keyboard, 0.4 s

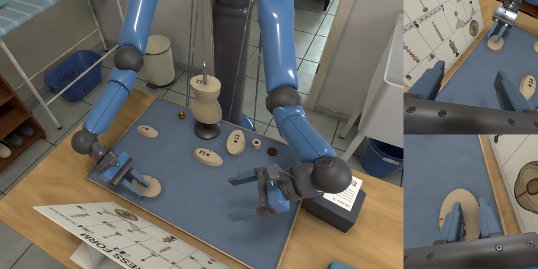R -227 787 419, 68 62 -38, -49 0 -87, 28. L 50 624 301, -83 55 6, 7 0 100, 82. Base. Camera 821, -4 78 63, 100 5 0

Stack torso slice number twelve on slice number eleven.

R> d1 r13 w1 x5
